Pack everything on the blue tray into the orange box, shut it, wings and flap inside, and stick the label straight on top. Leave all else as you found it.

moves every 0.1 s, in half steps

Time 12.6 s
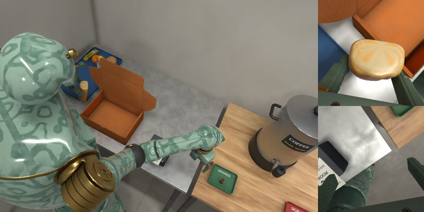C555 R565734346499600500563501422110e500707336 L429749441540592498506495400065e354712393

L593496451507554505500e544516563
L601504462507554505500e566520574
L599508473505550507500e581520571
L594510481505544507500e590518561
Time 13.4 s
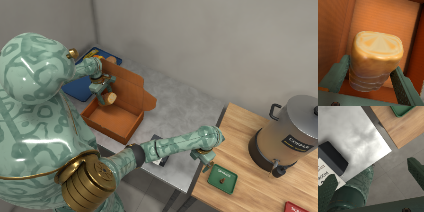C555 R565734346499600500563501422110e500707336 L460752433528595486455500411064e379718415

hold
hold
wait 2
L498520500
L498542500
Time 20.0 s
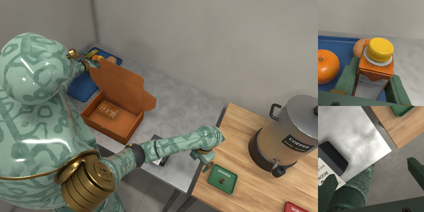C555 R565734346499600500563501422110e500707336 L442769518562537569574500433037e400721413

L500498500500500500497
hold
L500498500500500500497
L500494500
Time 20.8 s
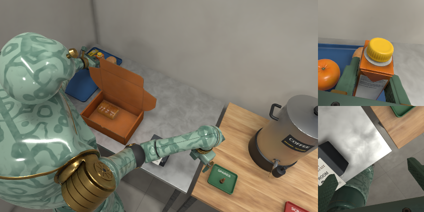C555 R565734346499600500563501422110e500707336 L441760517562538569574500433036e397722409

L460458446497506505500
L444490424495508509500
L438506411496510511500e443506427
L439510407494512513500e442500425
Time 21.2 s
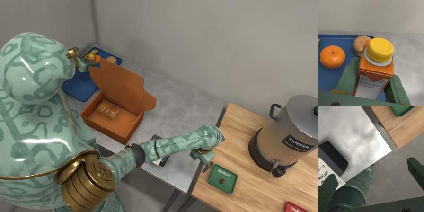C555 R565734346499600500563501422110e500707336 L430756501562545564571502429036e386725394

L445508404493516517500e437492432
L452504401491520520500e434486436
L463500403492522522500e438480446
L476498409490526524500e444478459
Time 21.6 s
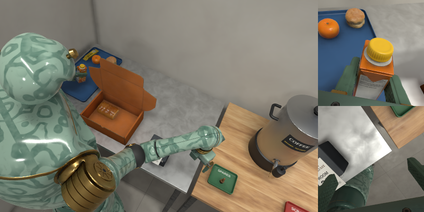C555 R565734346499600500563501422110e500707336 L420757480562558553560507421036e373722380

L488494421490526526500
L496492432492526524500
L505492436494526523500
L512490439494528523500
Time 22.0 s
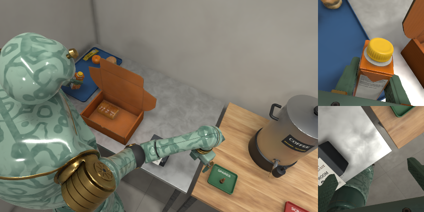C555 R565734346499600500563501422110e500707336 L419755465558572537543512410036e364717375

L518488442492528526500e474488515
L523486445492528526500e482492523
L527488447492528524500
L532488450492528524500
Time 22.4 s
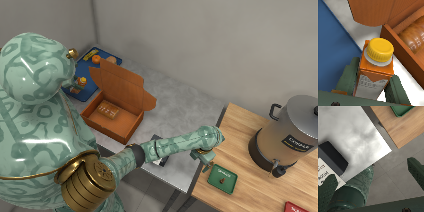C555 R565734346499600500563501422110e500707336 L424752453549584522522513403036e359715379

L538488453494528523500
L542488452494528523500e509504553
L546488451494530523500e521508561
L552488450494530523500e530510568
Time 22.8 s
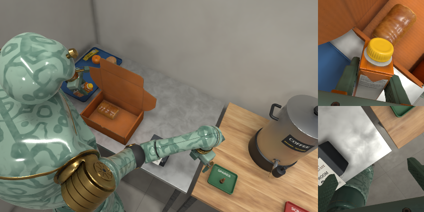C555 R565734346499600500563501422110e500707335 L434750442537593509499510401036e360716391

L556490448494530525500e545512571
L561492445496530525500e561512571
L569494441496528525500e578514563
L574498438496528525500e592516553
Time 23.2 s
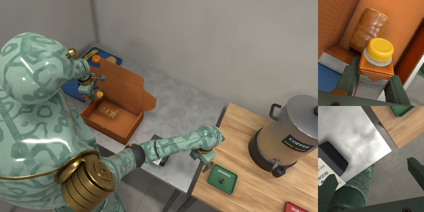C555 R565734346499600500563501422110e500707335 L447749430519598501477505403036e373719405

L578502434500528522500e595508554
L579508429501524518500e590494563
L573514430500520514500e586484562
L562518434500516512500e580488537
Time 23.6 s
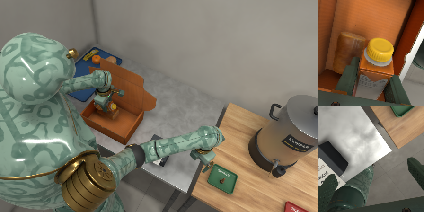C555 R565734346499600500563501422110e500707335 L464751416504600499460501408036e393718418

L547516445501510508500e564492517
L534510460501506504500e544494510
L517504479e523496506
L505500493e507498503
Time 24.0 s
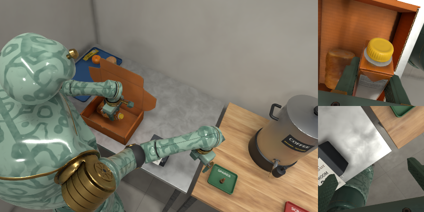C555 R565734346499600500563501422110e500707336 L472754408500600500455500411036e403717421

hold
hold
L498522498
L498548500
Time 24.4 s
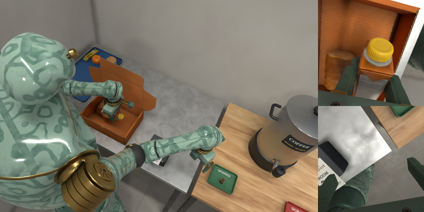C555 R565734346499600500563501422110e500707336 L472756407500600500455500411036e403718420

L498566498
L500574498
L500568498
L498556498
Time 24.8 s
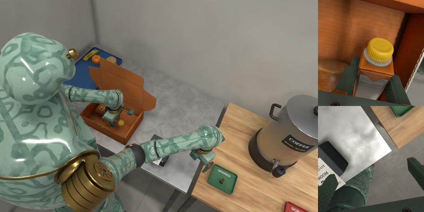C555 R565734346499600500563501422110e500707336 L472771407500600500455500411036e400720416

L502544498
L507534495
L513526492
L518522489
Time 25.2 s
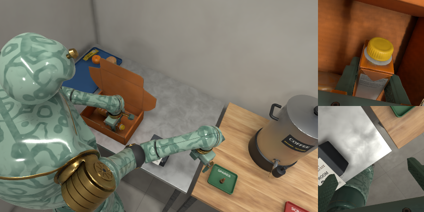C555 R565734346499600500563501422110e500707336 L474779406500600500455500411036e402720414

L517522491
L515522493500500500509
L507512495
L502502498
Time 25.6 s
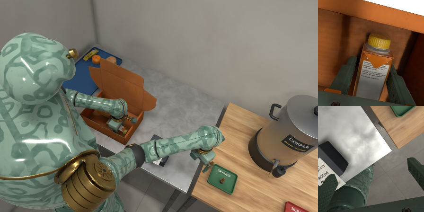C555 R565734346499600500563501422110e500707336 L477784405500600500455500411045e406721412

hold
hold
hold
hold
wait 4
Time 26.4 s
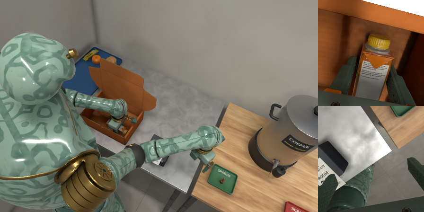C555 R565734346499600500563501422110e500707336 L477784405500600500455500411045e405721412

Le496510474
Le493518448
L500500498e496518440
Le497514438
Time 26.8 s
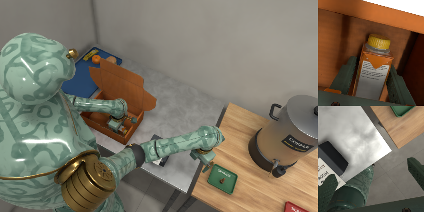C555 R565734346499600500563501422110e500707336 L477784405500600499455499411045e405724404

Le499510447
L498500500
hold
hold
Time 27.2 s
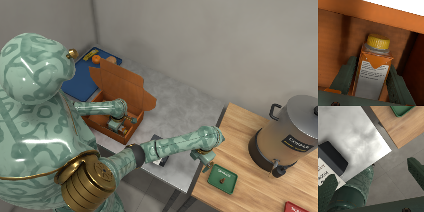C555 R565734346499600500563501422110e500707336 L477784405500600500455499411045e405725397

L500474500
L500444500
L500420500
L492408503500500500503
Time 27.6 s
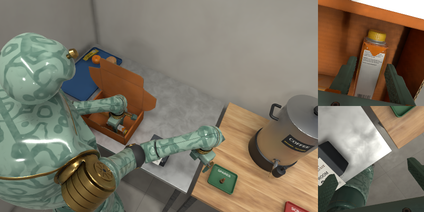C555 R565734346499600500563501422110e500707336 L477773405500600500455500411045e405725394

L467420522502498498500
L440446543503496495500
L423468558503492493500
L416482563503490493505
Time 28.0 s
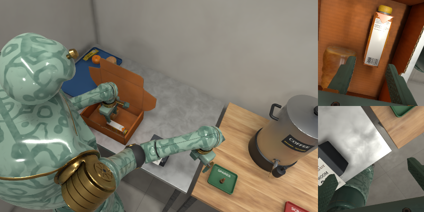C555 R565734346499600500563501422110e500707336 L466760413504600501458503409048e397726391

L414488568505488493500e414490519
L417488569505486491504e414484519
L419488571504482489500
L423488572504478489504
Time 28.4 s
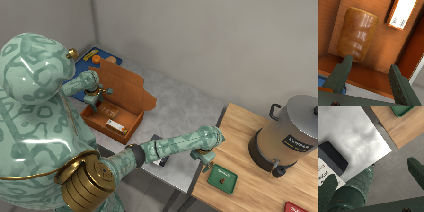C555 R565734346499600500563501422110e500707335 L447758428511599505469508405057e377722395

L428488576504474487500e430476508
L433490579502470486504e443478500
L440490577502468486500e457482497
L447492578504466487504e471486497
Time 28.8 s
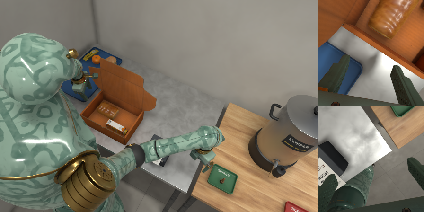C555 R565734346499600500563501422110e500707336 L432755444520597510491512401065e364717396

L456494575504464487500e485492497
L464496571502466486500e496498501
L473498566502468487500e505502503
L478498563502468489506e511504506
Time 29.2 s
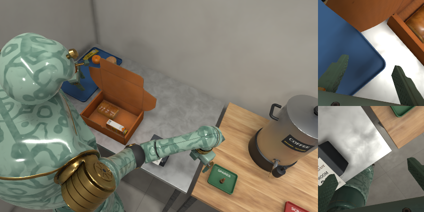C555 R565734346499600500563501422110e500707336 L423754460526595518518513402069e363717396

L483500564500468488500e516506511
L487502567500468488503
L488502571502466489500
L492504572502464489500
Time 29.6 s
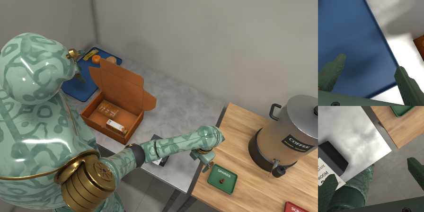C555 R565734346499600500563501422110e500707336 L420755475530592525543510410078e367718401

L497506576500464490500
L500508579500464490500
L505510584500464490500e550504540
L507512588501464492500
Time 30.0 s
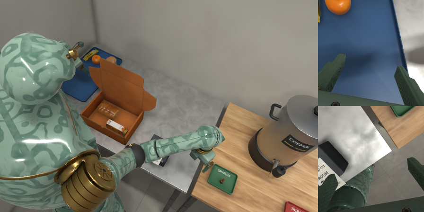C555 R565734346499600500563501422110e500707336 L419757493529590532566505425078e375719409

L513516595501464492500
L517520599501466494500
L519522598501468496500
L519520594501472496500
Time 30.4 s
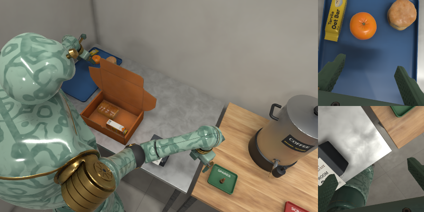C555 R565734346499600500563501422110e500707336 L422761515525589539584501445078e388715424

L515516573502480498500
L511510549502486500500
L506504523
L501500506500498502500
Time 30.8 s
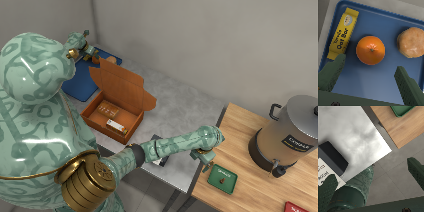C555 R565734346499600500563501422110e500707336 L424764526522588542589499455078e395709433

L500498500
hold
hold
L496500499 B500501498
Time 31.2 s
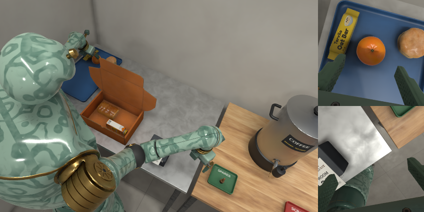C555 R565734346499600500563501422110e500707336 L424764527521588542589500455078e395709433

L489500496500498500500 B500502496
L483500495 B500503493
L478500492500496500500 B500504490
L470498491500494500500 B500505486
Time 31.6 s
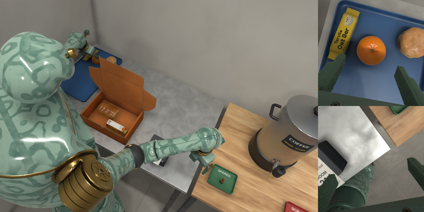C555 R564734344499600500561501421110e499707335 L424764526521588542589500455078e394710433

L466498490500494500500 B499507484
L461500488500492500500 B499508483
L457500485500492500500 B500508481
L455500486500492500500 B500508479
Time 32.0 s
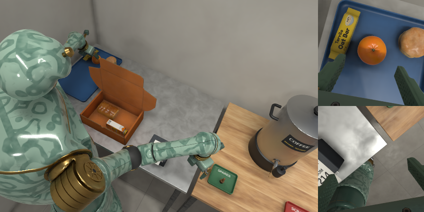C555 R562734339499600500557501418110e497707334 L424764526521588542589500455078e392713434

L455500486500492500500 B500509478
L453498484500492500500 B499510478
L451500484500490500500 B499510478
L451500484500490500500 B500509478
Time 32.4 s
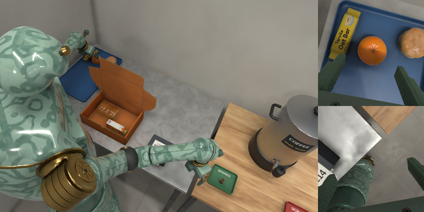C555 R560734333499600500551501414110e494707332 L424764527521588542590500455078e389715434

L457500485500492500500 B500508479
L461500486500492500500 B500508480
L459498487500492500500e484508478 B500508482
L463498488500494500500 B500507484
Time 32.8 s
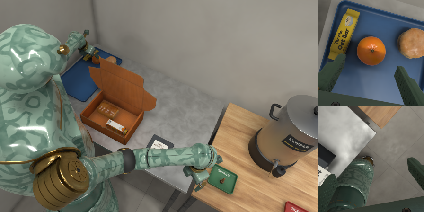C555 R557734328499600500546501411110e492707331 L424764527521588542590500455078e389716435

L470500491500496500500 B499506486
L477500494500496502500 B499505488
L483498495500496502500 B500503492
L489500496 B500502495
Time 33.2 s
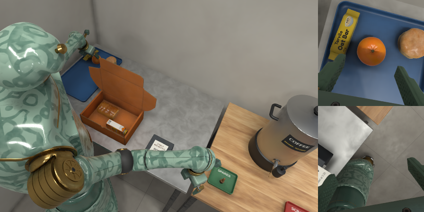C555 R556734325499600500543501410110e490707330 L424764527521588542589500455078e388717435

hold
hold
hold
hold
L506520509500500500497
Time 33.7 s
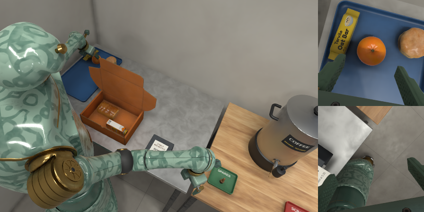C555 R556734325499600500543501410110e490707330 L424764527521588542589500455078e388717435

L512544520
L517560527
L518564531
L515554526
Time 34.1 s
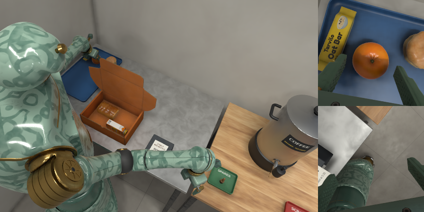C555 R556734325499600500543501410110e490707330 L427776532521588542589500455075e393715441

L509538519500498500497
L504520510
L501508504502500500497
hold
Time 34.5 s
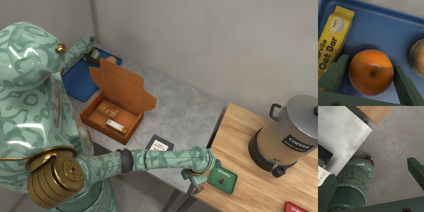C555 R556734325499600500543501410110e490707330 L429782535521588542590500456069e397713445

L500500498500500500497
hold
L500498500500500500497
L500498500
